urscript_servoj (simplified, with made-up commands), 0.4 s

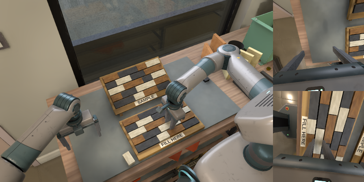R joints 83 21 -92 127 -99 91 16, 419 -30 58, 0 0 -100, 100 0 0, 33. L joints 112 69 -110 123 97 -86 -128, 480 384 155, 0 0 -100, 0 -100 0, 128. Torso joints 639. Base. Camera 13 346 957, 58 -28 -77, -45 -89 -2
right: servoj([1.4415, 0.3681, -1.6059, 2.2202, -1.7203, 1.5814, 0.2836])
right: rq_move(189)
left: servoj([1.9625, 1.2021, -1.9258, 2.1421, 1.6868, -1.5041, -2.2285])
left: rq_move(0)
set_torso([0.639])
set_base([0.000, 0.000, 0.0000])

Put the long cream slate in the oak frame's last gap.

right: servoj([1.4532, 0.3683, -1.5958, 2.2243, -1.7018, 1.5874, 0.2864])
right: rq_move(164)
set_base([0.000, 0.000, 0.0004])
